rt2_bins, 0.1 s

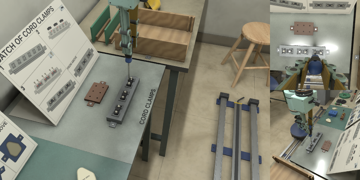R 621 -650 219, 0 0 -100, -9 -100 0, 32. Camera 394 28 726, 21 -67 -71, -96 -29 0

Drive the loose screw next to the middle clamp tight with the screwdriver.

0 128 128 128 128 128 159 255
